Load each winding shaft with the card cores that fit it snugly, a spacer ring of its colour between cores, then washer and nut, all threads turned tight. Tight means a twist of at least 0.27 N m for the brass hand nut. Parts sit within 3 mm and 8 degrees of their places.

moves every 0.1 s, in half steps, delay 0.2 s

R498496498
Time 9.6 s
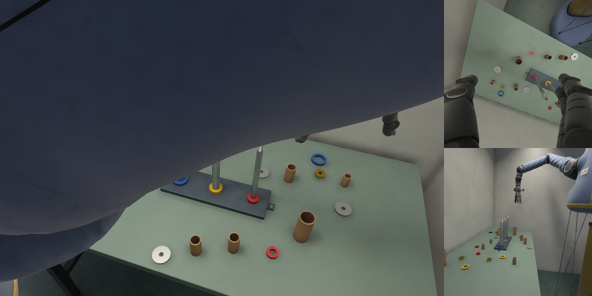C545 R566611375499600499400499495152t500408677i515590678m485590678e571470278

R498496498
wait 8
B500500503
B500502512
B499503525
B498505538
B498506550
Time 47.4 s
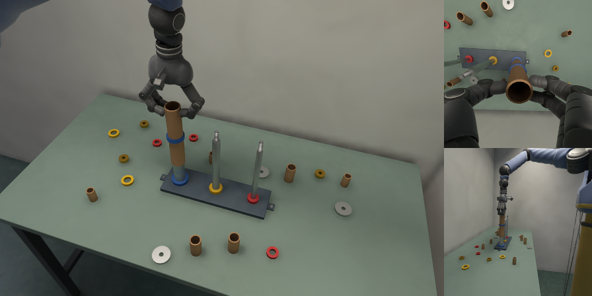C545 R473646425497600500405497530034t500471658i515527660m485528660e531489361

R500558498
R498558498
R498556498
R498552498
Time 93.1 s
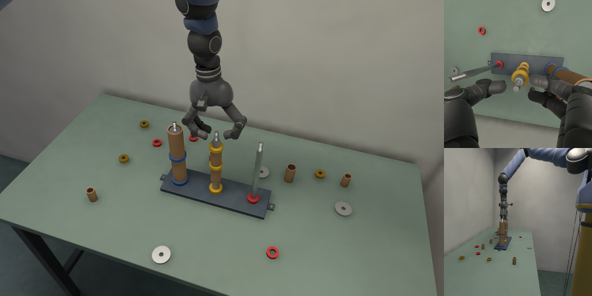C545 R502654416511599488405514530039t500468659i515529660m485529660e525483367

R599488520504500506500
R605522521504500506500
R599548522506500506500
R589562520506500504500
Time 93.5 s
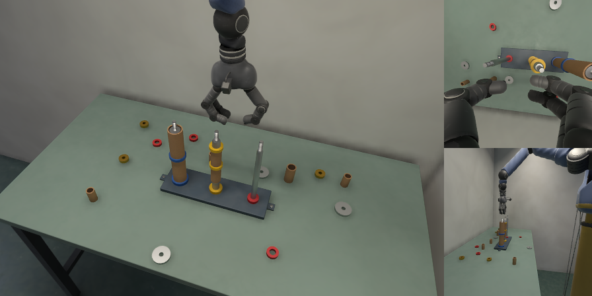C545 R517646419508599491405510530038t500469659i515529660m485529660e525474358

R581570516506500504500
R577576515506500502500
R575580513506500502500
R573580515506500502500
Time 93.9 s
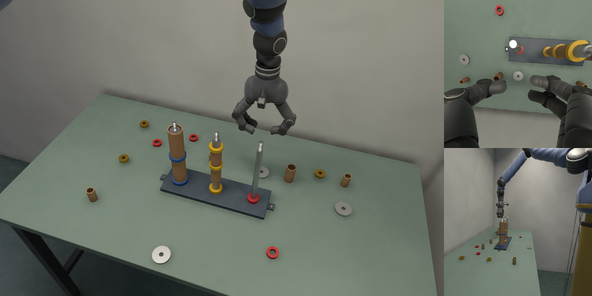C545 R536660424503600494405505530038t500469659i515529660m485529660e528482360

R573582515506500502500
R571582515506500502500e510586542
R567586513506500502500e506590544
R559584511504500502500e500592548
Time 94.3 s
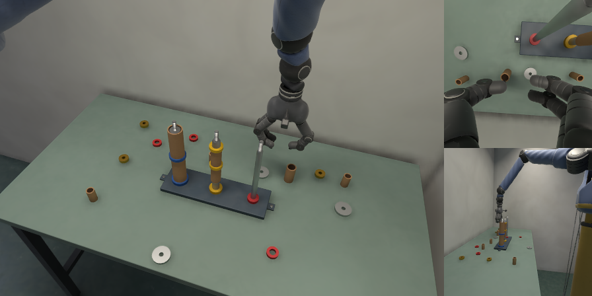C545 R552677427501600497405502530038t500469659i515529660m485529660e530495367

R540572506
R520552505
R508526502
R500508500
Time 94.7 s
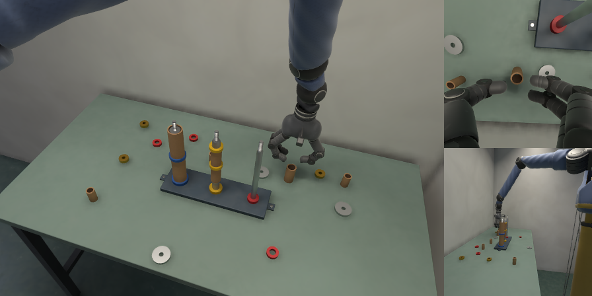C545 R563694429499600499405500530038t500469659i515529660m485529660e531511375

hold
hold
R498516498
R498536498502500500500t500501500i500499500m500499500
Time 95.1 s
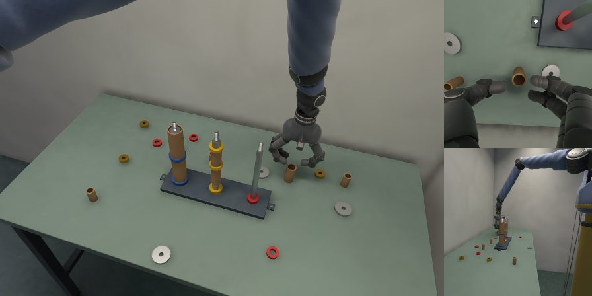C545 R563696430500600499405500530038t500469659i515529660m485529660e531514377

R496542498
R498536498
R498530498500500498500
R496526498
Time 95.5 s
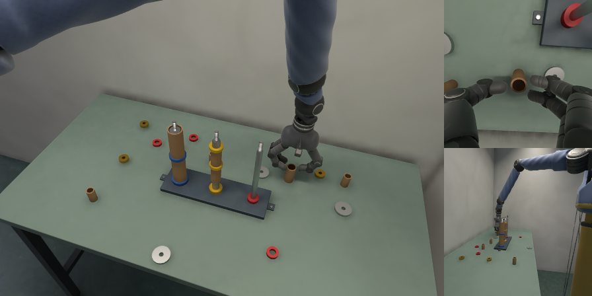C545 R563703430500600500405500530037t500470659i515529660m485529660e530518380

R498514498
R500502498
hold
hold
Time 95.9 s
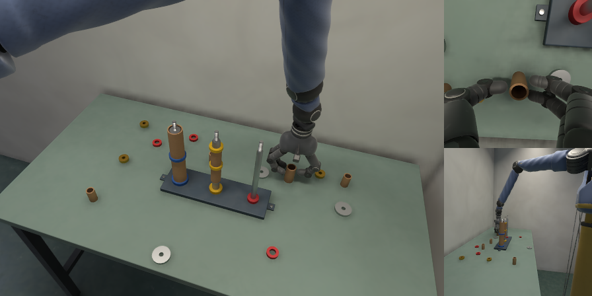C545 R563708429500600499405500530036t500470659i515529660m485528660e528523383

R498498498t500504500i500495500m500495500
hold
Rt500504500m500495500
Rt500503500i500495500m500495500
Rt500503500i500495500m500495500
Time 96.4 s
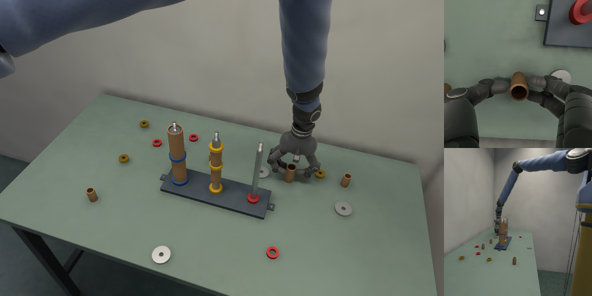C545 R563708429500600500405500530029t500473659i515525660m485525660e528523383

Rt500503500m500495500
Rt500498500i500495501m500500499
Rt500501499i500499500m500498499
Rt500507496i500495497m500494497
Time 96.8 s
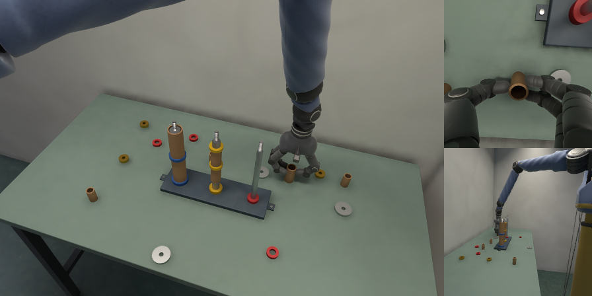C545 R563708429500600500405500530024t500475659i515520660m485521661e528523383

R498494498t500513494i500493496m500490496
R496476498t500509496i500494497m500492497
R490454496t500509497i500493497m500491497
R476428491m500491496
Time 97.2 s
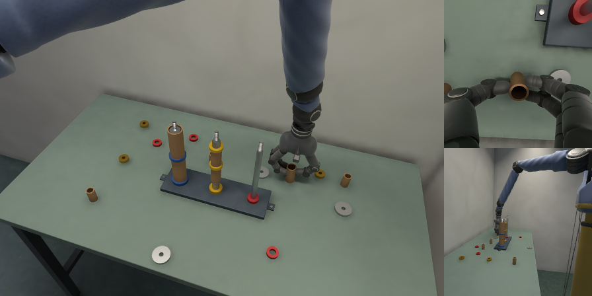C545 R563708429500600500405500530021t500476658i515519660m485521660e528523383

R459412488
R445404486500500502500t500510496i500491496m500489495e514436451
R439406485t500511495i500490495m500488495
R437410485500500504500t500512494i500489494m500487494
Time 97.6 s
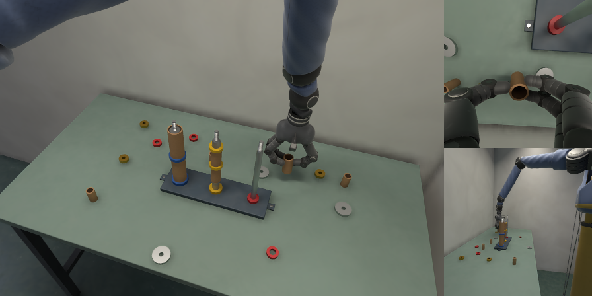C545 R557693428501600500405501530021t500477658i515519660m485521661e531511376

R435414485
R433414485
R431412483500500504500
R433412483
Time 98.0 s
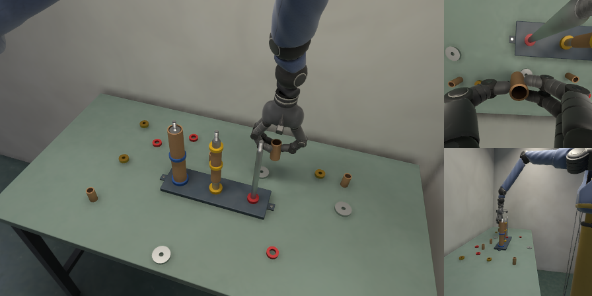C545 R544675425500600501405499530021t500477658i515519660m485521661e532496365

R433412483
R433412483
R433414483498500504500e492456460
R429418483
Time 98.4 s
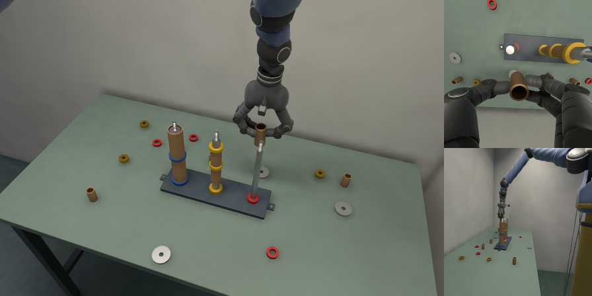C545 R531657422499600501405498530021t500477658i515519660m485521661e531482355

R423422483500500504500
R417434480500500504500
R415450480
R425474483
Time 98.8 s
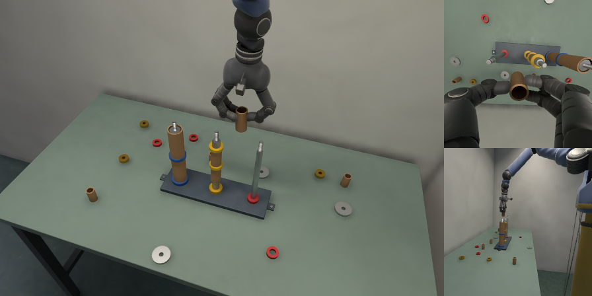C545 R516640418497600502405497530021t500477658i515519660m485521661e528470345

R443494486
R468502493
hold
R498498498500500502500
